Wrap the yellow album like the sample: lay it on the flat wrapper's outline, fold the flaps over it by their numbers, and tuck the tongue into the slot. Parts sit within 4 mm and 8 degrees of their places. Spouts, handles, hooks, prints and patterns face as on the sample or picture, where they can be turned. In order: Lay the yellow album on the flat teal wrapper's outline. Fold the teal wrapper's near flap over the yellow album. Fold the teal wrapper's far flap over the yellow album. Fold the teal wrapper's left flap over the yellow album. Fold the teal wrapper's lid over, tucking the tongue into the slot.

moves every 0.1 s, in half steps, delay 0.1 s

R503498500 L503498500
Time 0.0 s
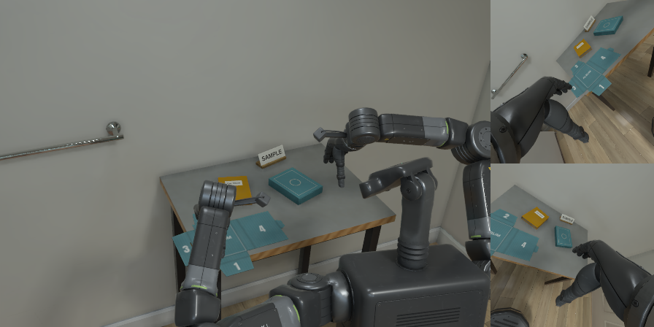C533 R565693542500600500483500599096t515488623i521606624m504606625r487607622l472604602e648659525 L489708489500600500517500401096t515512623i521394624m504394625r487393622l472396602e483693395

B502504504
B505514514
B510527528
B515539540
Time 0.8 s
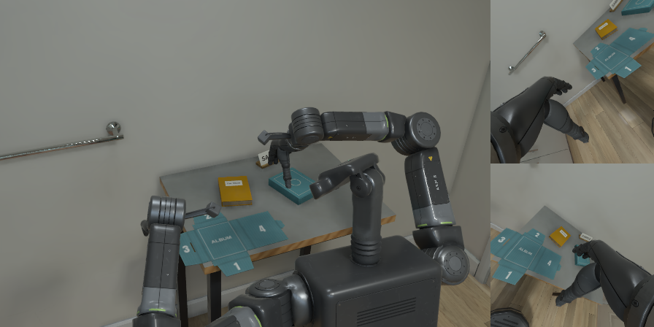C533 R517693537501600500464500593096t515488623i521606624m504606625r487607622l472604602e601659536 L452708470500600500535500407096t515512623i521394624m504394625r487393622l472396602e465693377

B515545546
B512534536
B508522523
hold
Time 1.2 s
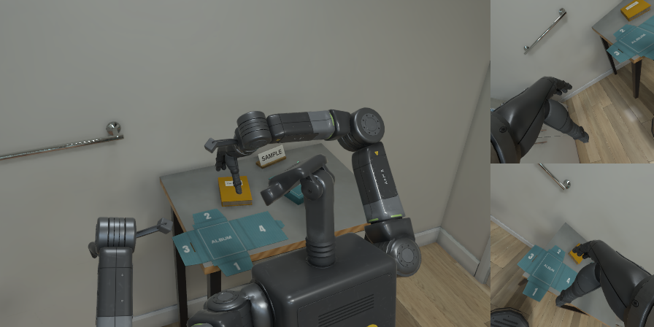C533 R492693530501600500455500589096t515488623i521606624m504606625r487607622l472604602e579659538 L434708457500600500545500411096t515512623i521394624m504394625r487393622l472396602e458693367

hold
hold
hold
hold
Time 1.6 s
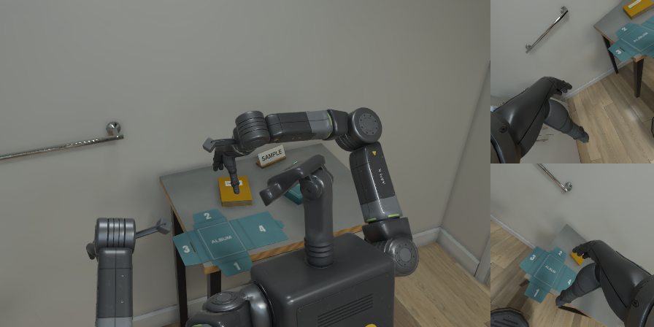C533 R492693530500600500454500589096t515488623i521606624m504606625r487607622l472604602e575659538 L435707456500600500546500411096t515512623i521394624m504394625r487393622l472396602e457693365

hold
hold
hold
hold
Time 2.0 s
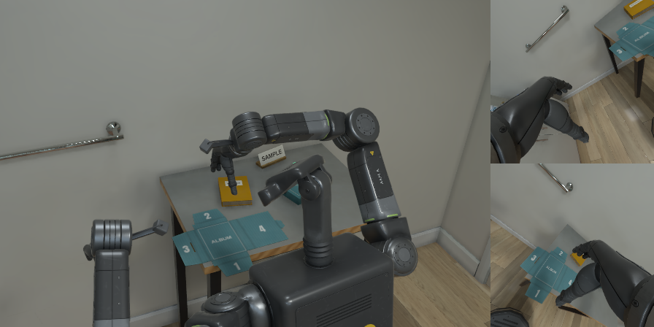C533 R491693530501600500454500589096t515488623i521606624m504606625r487607622l472604602e575659538 L433708456500600500546500411096t515512623i521394624m504394625r487393622l472396602e457693365

hold
hold
Rt500499499i500502499
Rt500492497i500509496m500505498r500502499
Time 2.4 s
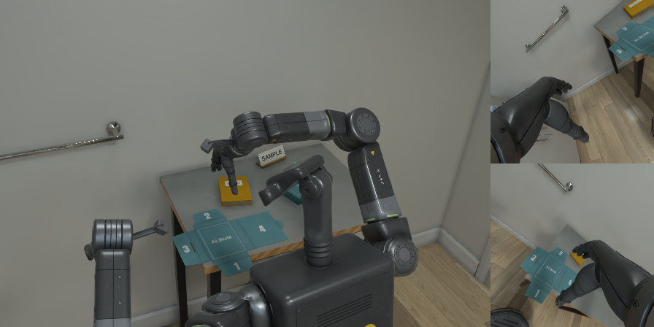C533 R491693530500600500454500589096t515488623i521606624m504606625r487607622l472604602e575659538 L434708456500600500546500411096t515512623i521394624m504394625r487393622l472396602e457693365

Rt499485492i500517490m500514492r500509495l499505497
Rt500480487i500523484m500517488r500516490l499511492
Rt501483487m500516488r500518488l498518484
Rt500490491i500510490m500509492r500512491l499514487
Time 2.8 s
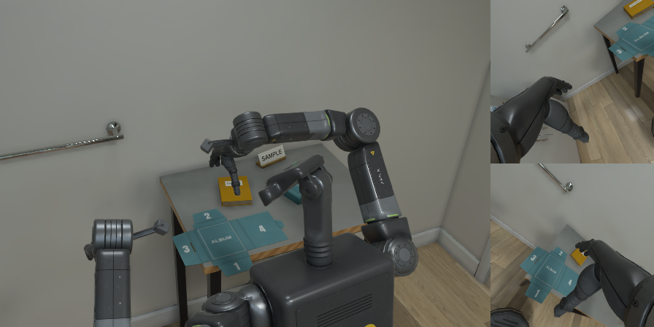C533 R491693530500600500454500589096t515468612i521625612m504623615r487621613l471615595e575659538 L434708456500600500546500411096t515512623i521394624m504394625r487393622l472396602e457693365

Rt500496495i500504495m500508494r500507494
Rt500498497r500506495l499504495
Rl499503496
Rm500501499r500503497 Lm500502500
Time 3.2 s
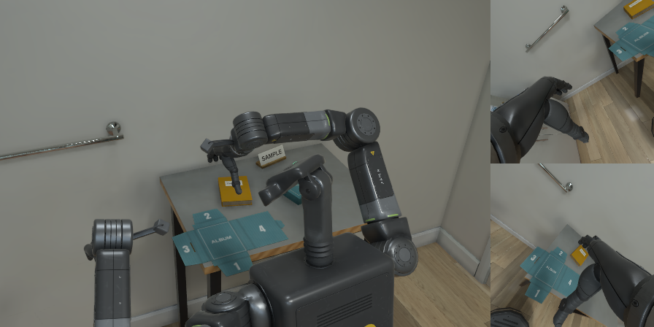C533 R491693530500600500454500589096t515464606i521629607m504630609r487629606l470623586e575659538 L434708456500600500546500411096t515512623i521394624m504394625r487393622l472396602e457693365

Li498500500m500519499r500511501l500502501
Li496500500m500544485r500542494l502524507
Li495500500m502556462r502564467l506554496
Lm502543456r503553448l507562468
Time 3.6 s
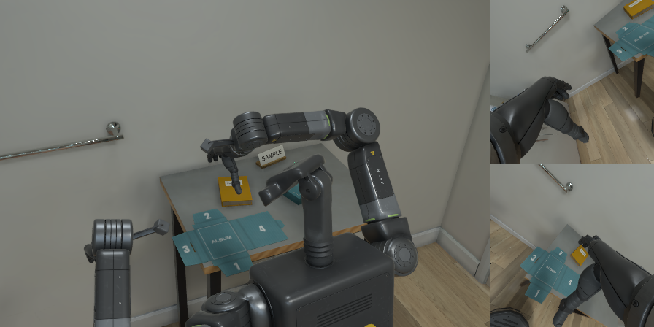C533 R491693530500600500454500589096t516464606i521629607m504630608r487631604l470623585e575659538 L434708456500600500546500411081t515512623i518394624m504437611r488435615l474421609e457693365

Li498500500m502519467r502525452l504540454
Lm501505486l502513464
Lm500502493
Lm500500495r500500498
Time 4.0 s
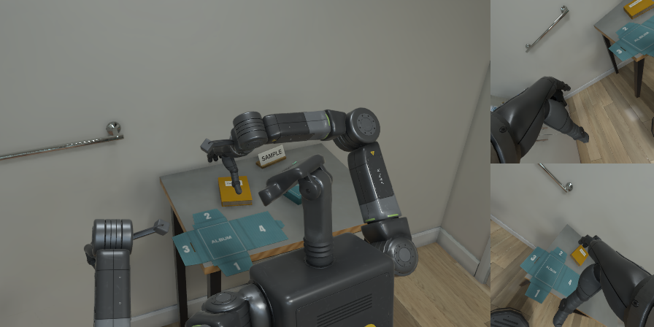C533 R491693530500600500454500589096t516464606i521629607m504630608r487631604l470623585e575659538 L434708456500600500546500411072t515512623i516395624m506456579r490460568l478461564e457693365

Lr500500499l501500498
R500502497497500500500
R497508494492498500500 Ll500500498
R494514489485496502500e500506506 Ll500500498
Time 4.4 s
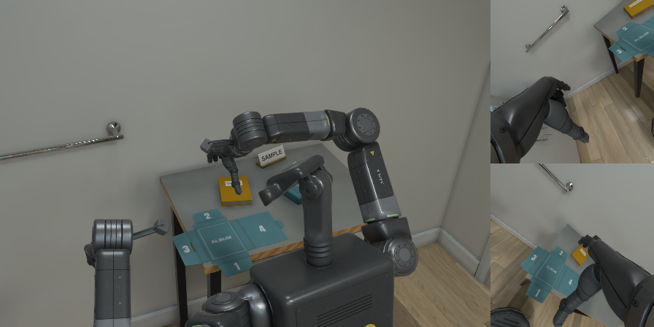C533 R491693529500600499454501589096t516464606i521629607m504630608r487631604l470623585e575659538 L434708456500600500546500411072t515512623i516395624m506456574r490460566l479461562e457693365

R491520483479496505500e502506507
R486524477472496507500e502508510 Ll500500498
R483528471466494507500e499512513
R479528467459494509500e501516514
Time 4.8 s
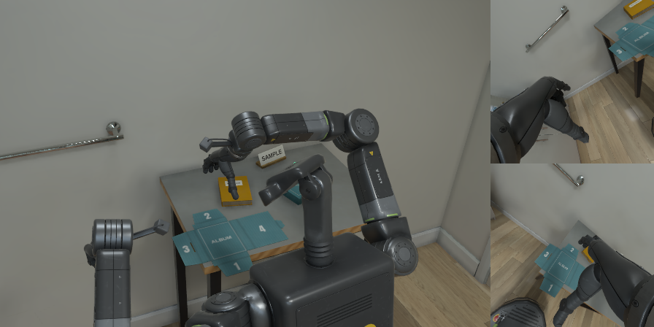C533 R488698525498598483451514586096t515464606i521629607m504630608r487631604l470623585e575660540 L434707456500600500546500411072t515512623i516395624m506456574r490460566l478461560e457693365

R476526461454496512500e501518517
R474522457447500514500e501522520
R472514453443502515500e501522520
R468508452436506517500e501526523
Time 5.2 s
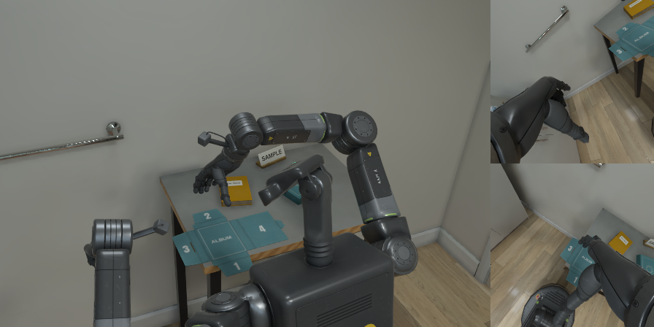C533 R481703514490584446447541574096t515464606i521629607m504630608r487631604l470623585e575665544 L434708456500600500546500411072t515512623i516395624m506456574r490460566l478461559e457693365

R464494456431510519500e503528524
R457484464424516520500e504532525
R454472477420522522500e504534525
R449460497416530521500e505536527
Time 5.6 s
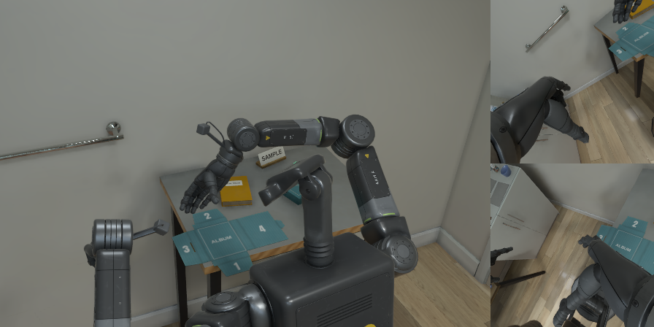C533 R472699504473544414446567551096t515464606i521629607m504630608r487631604l470623585e576671549 L434708456500600500546500411072t515512623i516395624m506456574r490460566l478461559e457693365

R446452521413538521500e507540528
R441452549410546518500e510538525
R440460583409554517500e511544526
R443470619407562513500e510544525
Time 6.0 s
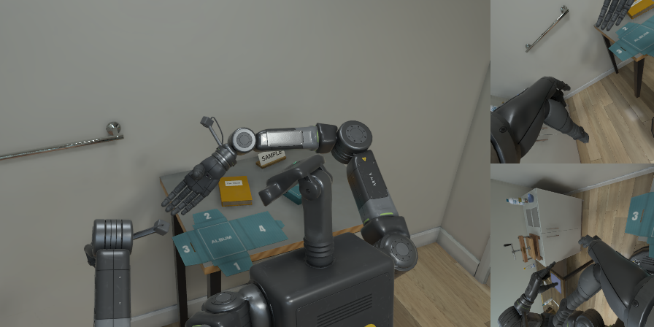C533 R460689511448492415447582524096t515464606i521629607m504630608r487631604l470623585e577677553 L434708456500600500546500411072t515512623i516395624m506456574r490460566l478461559e457693365

R453492649408570508500e510548525
R466514677412576504500e514546523
R484534699415582501500e514544521
R507548712419586502500e515544519
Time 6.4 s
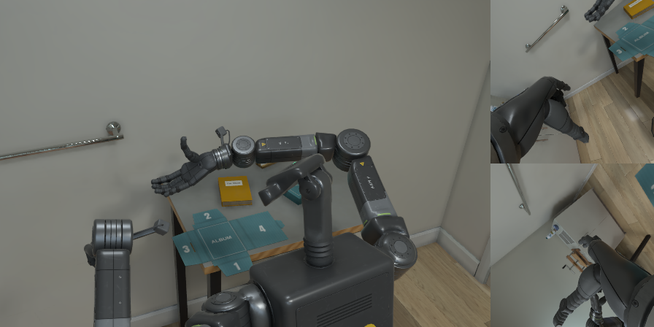C533 R449688550417448479448585494096t515464606i521629607m504630608r487631604l470623585e580689560 L434708456500600500546500411072t515512623i516395624m506456574r490460566l478461559e457693365

R534566712424590501500e518540516
R562590711426592498500e519540515
R588612697428592496500e518538513
R613628679428592496500e519538512
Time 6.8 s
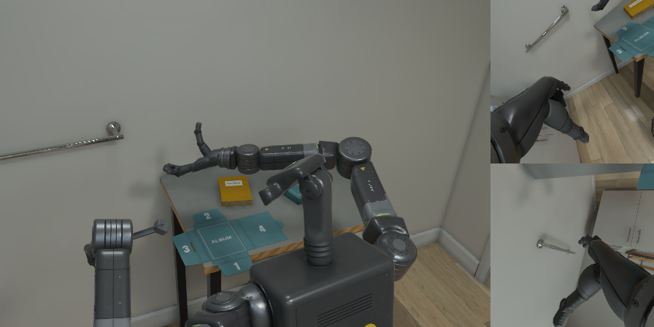C533 R457703591424455547443581486096t515464606i521629607m504630608r487631604l470623585e583695562 L434708456500600500546500411072t515512623i516395624m506456574r490460566l478461559e457693365

R636644657429594495500
R654648625433594493500
R667652596434596492500
R653626567435590495500
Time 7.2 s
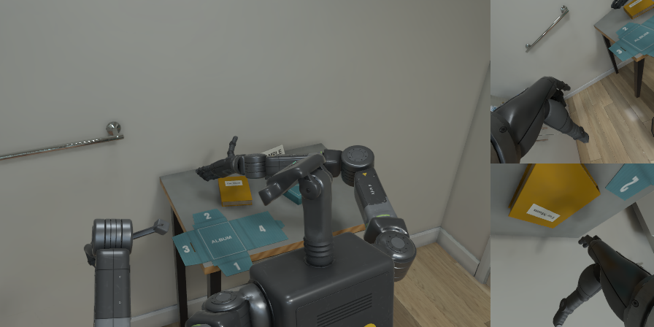C533 R487735623473494596437577487096t515464606i521629607m504630608r487631604l470623585e587704564 L434708456500600500546500411072t515512623i516395624m506456574r490460566l478461559e457693365

R611584539435576503500
R565550518437558510500i504504498
R537544507438544511500i512508497
R525544499440536510500i514510495
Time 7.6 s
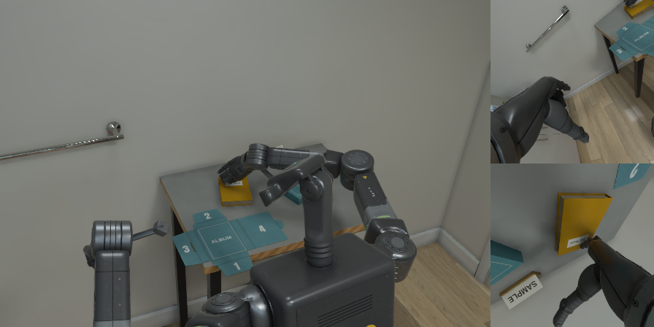C533 R507749629519542589424564486096t515464606i510622610m501632608r487631604l470623585e586708565 L433708455500600500546500411072t515512623i516395624m506456574r490460566l478461559e457693365

R518542486441528508500i516511494e470508497
R506540476444522508500i518512493e467506497
R496534466447516508500i519514493e466508496
R486526462448510509500i521515492e463510496
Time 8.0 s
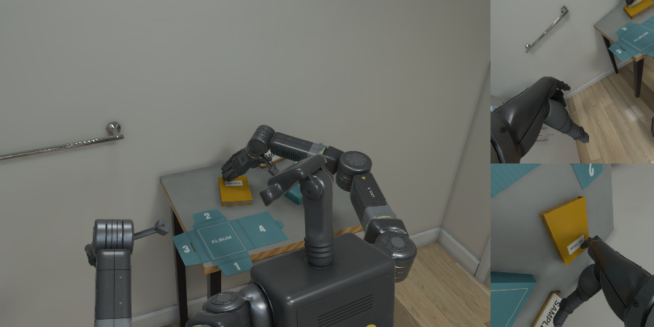C533 R510754625524576561412543481096t515464606i510622609m501632607r487631604l470624585e584709565 L434708456500600500545500411072t515512623i516395624m506456574r490460566l478461559e456693365

R481516461452506511500i523515492e466506496
R479508464458504510500i521511493e466504496
R477494468464504510500i516503498e466500493
R480482474469504513500i509498501e471498493
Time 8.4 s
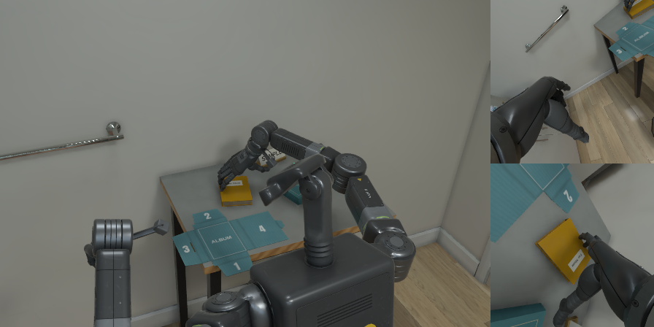C533 R506756618518592536407528474096t515464606i531638600m504631608r487631604l470624585e581711564 L433708456500600500546500411072t515512623i516395624m506456574r490460566l478461559e457693365

R483476477472504515500i495494505e480498495
R489480479475504515500i487493506e487500496
R489484485479502514500i486494505
R491486489485502511500
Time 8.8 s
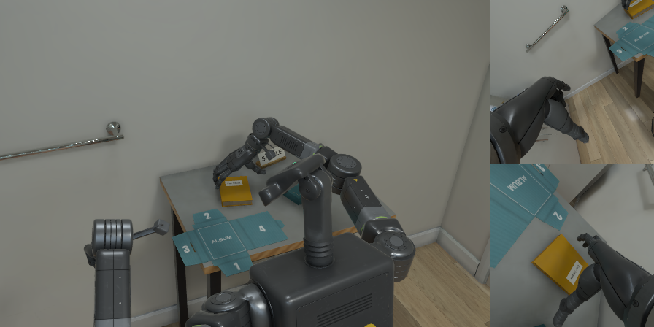C533 R502753613508598517405513473096t515464606i527632605m504631608r487631604l470624585e577711564 L434707456500600500546500411072t515512623i516395624m506456574r490460566l478461559e457693365

R497490492490502508500
R500492494495502506500
R501494499497500503500
hold
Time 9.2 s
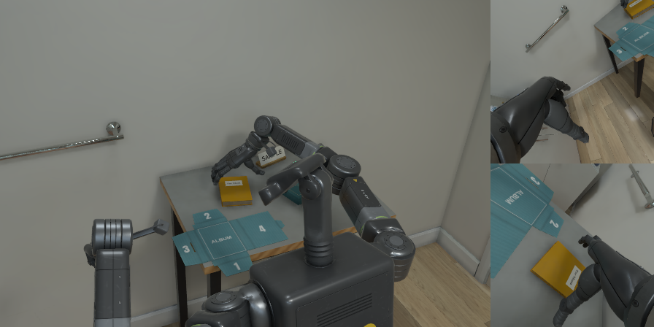C533 R501751611503599510404506473096t515464606i521630607m504631608r487631604l469624585e576711563 L434708456500600500546500411072t515512623i516395624m506456574r490460566l478461559e457693365

hold
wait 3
R504498498
R506498497
hold
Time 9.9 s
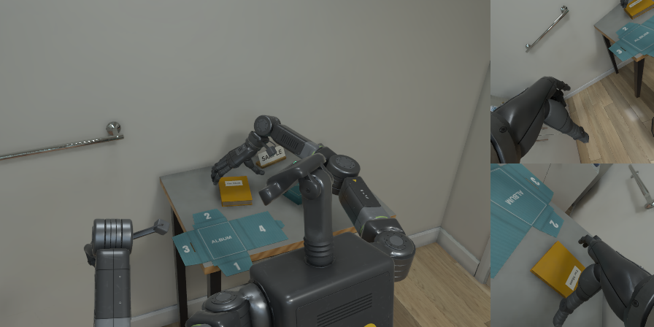C533 R500751611504599510404506473096t515464606i521630607m504631608r487631604l469624585e576711563 L434708456500600500546500411072t515512623i516395624m506456574r490460566l478461559e457693365

hold
R503498500
hold
Rt500504504i500495504m500495504r500495504l502495505 L502502504503502500500t500496501i499504501
Rt500510509i500489509m500489509r500490509l502491510 L499514516511506497500t500490501i499509501
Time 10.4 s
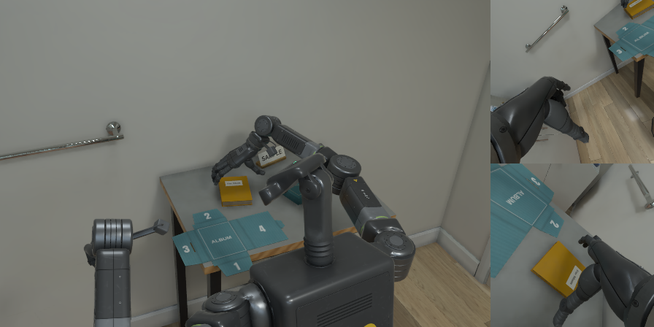C533 R501751611504599510404506473096t515464606i521630607m504631608r487631604l470624585e577711563 L433708456500600500546500411072t515512623i516395624m506456574r490460566l478461559e457693365

Rt500512510i500487510m500488510r500488510l502495506 L496530534524514495500t500489501i500511501
Ri500495504m500495504r500495504l501496504 L493550558536522490500t500488500i500513497
Ri500499500r500495503 L494564578541528488500t500490495i500513490
Ri500496501m500498500 L496566591535528491500t500488489i501514484
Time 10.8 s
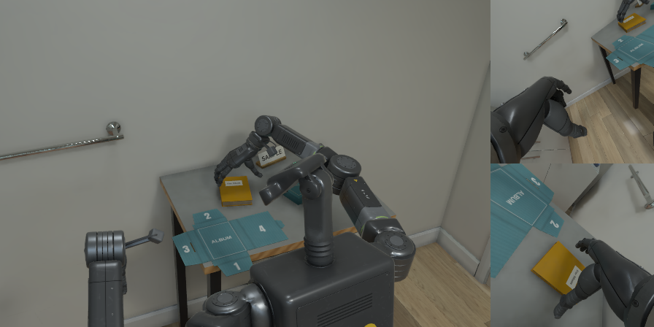C533 R501751611504599510404506473096t515475616i521619616m504620618r487620613l472616593e577711563 L432714463505599514538512408054t515501624i515407625m506456574r490460566l478461559e454701365

Rt500496497i500497502m500497502 L499560596525526496500t500488483i501511485
Rt500499499 L502556602516524501500t500490486i500503492
Rt500503501i500501500m500499501 L506552606511522502500t500495492i500503497
Rt500515506i499495502m500496501 L509548609509518502500t500498499
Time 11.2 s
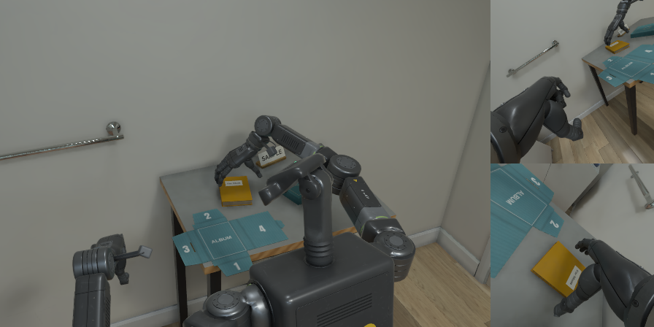C533 R501751611504599510404506473096t516475615i521617617m504618618r487618615l472615595e577711563 L432728486514594531519528406030t516484608i516422608m506456574r490460566l478461559e439708375

Rt500501501i500500501m500500501 L512542608503516503500t501496500i501506499m500500498r500500498l501500499
Rt500504502i500497501m500498501 L514538610496516504500t500499500i500501500m500501500r501500500l501500500
Rt500493497i500502499m500502500 L517534615490516508500t500499499i500499500m500500501
Rt500496498 L518532617485512508500r500500501
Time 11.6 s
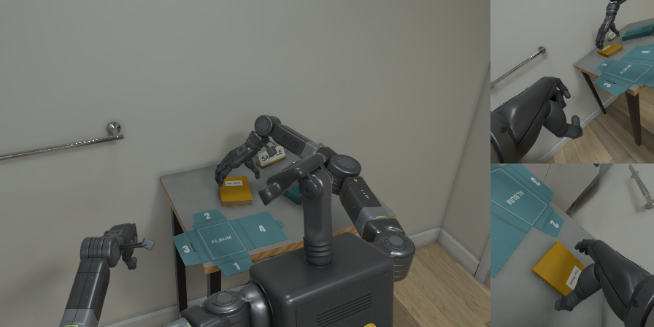C533 R501751611504599510404506473096t515481619i521615618m504616619r487618615l472615595e577711564 L434737508516594529506529404025t516482607i516426607m506457573r490460566l479461559e422715398

L521528617481512509500
Ri500501500 L521526617478512510500e467538670
L521524617476510508500
L521522617473510508500
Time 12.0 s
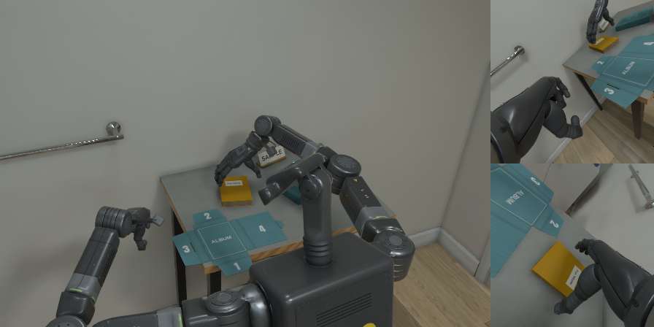C533 R501751611504599510404506473096t515477617i521616617m504617619r487618615l472615595e577711564 L437743529514598516497517401027t516482607i516424607m506456575r490460566l479461559e415722423

L524520611471510508500
L521516595473508508500
L517512570480504507500
L509506541489502503500
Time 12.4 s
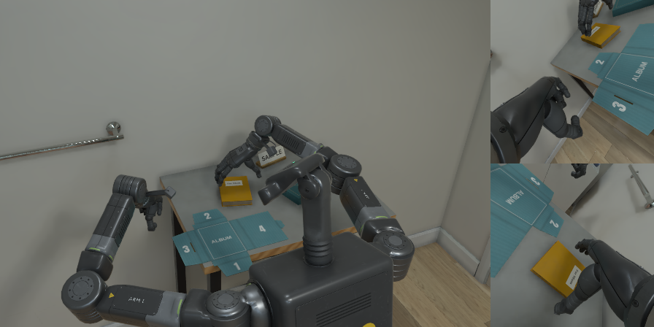C533 R501751611504599510404506473096t515477617i521617618m504617619r487618615l472615595e577711564 L440747551509599496490497401027t516482607i516424607m506456575r490460566l479461559e418723456

L504502517
L502498504499500501500
hold
hold
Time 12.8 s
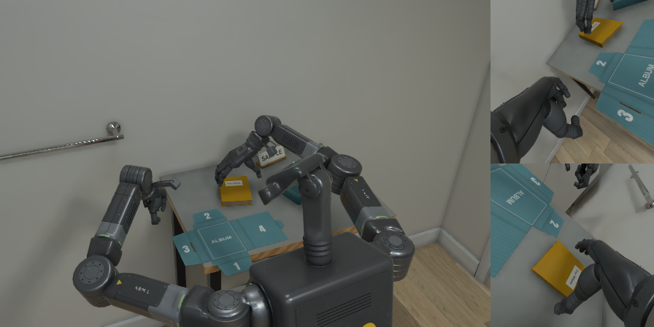C533 R501751611504599510404506473096t515477617i521617618m504617619r487618615l472615595e578711564 L441749556508599490489491401027t516482607i516424607m506456575r490460566l479461559e420722464

hold
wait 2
R501498496 L503496497
L503494497
hold
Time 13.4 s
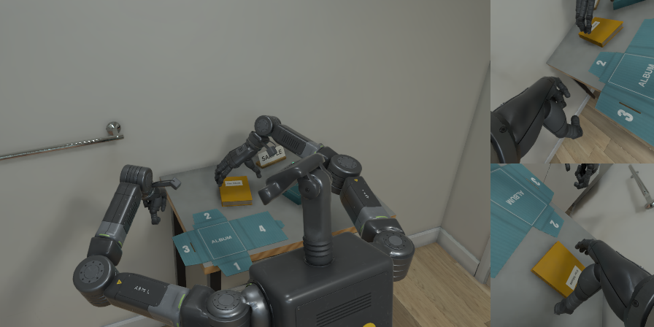C533 R501751611504599510404506473096t515477617i521617618m504617619r487618615l472615595e578711564 L441748556508599490489491401027t516482607i516424607m506456575r490460566l479461559e420722464

hold
hold
R501506499
R500516500
R500534500
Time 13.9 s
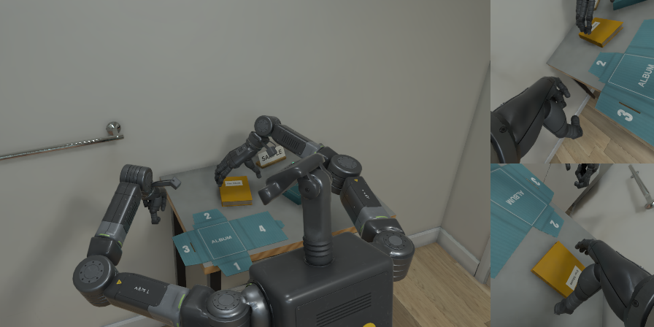C533 R501752611504599510404506473096t515477617i521617618m504617619r487618615l472615595e577712564 L441748556508599490489491401027t516482607i516424607m506456575r490460566l479461559e420722464

R501544501
R503546500e496520499
R501536499
R503524497
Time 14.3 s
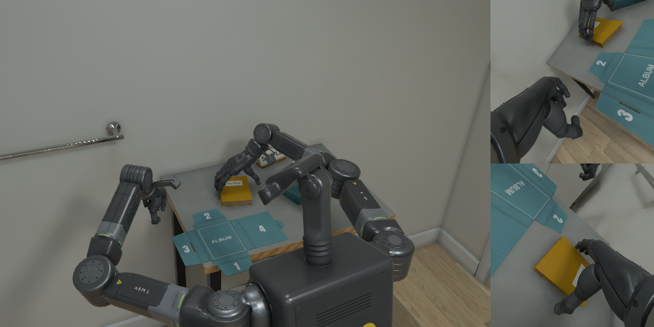C533 R500760612503599510404506473096t515477617i521617617m504617619r487618615l472615595e577716564 L441748556508599490489491401027t516482607i516424607m506456575r490460566l479461559e420722464

R504514498
hold
R504500498i501497502
Ri501496502
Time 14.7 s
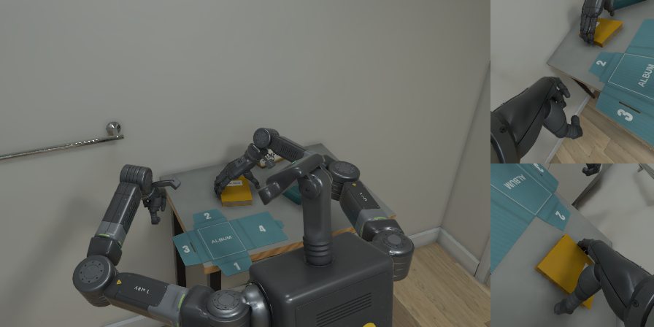C533 R500763611503599510404506473096t515477617i521619616m504617619r487618615l472615595e577717564 L441748556508599490489491401027t516482607i516424607m506456575r490460566l479461559e420722464

hold
Ri500495502
Ri500495502
Ri500496502
hold
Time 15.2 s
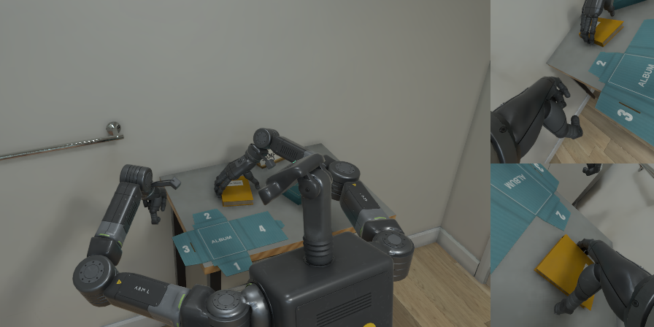C533 R500763611503599510404506473096t515477617i521616617m504617619r487618615l472615595e578717564 L441748556508599490489491401027t516482607i516424607m506456575r490460566l479461559e420722464

hold
hold
Ri500499501
hold
